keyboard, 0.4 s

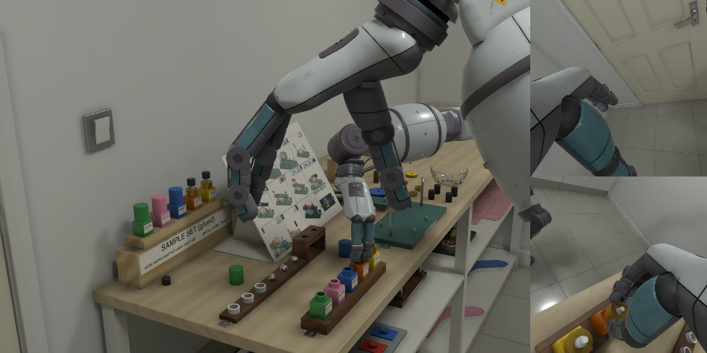R 198 643 1390, -3 100 0, -2 0 -100, 22, tips 21 36 153, 33 79 154, 8 79 155. L 50 215 595, 0 100 0, 100 0 -3, 119, tips 21 14 152, 30 -130 154, 6 -130 154. Base. Camera 733, -1 31 95, 100 3 0

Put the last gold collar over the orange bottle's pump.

R> r6 w1 k1 j1 x14
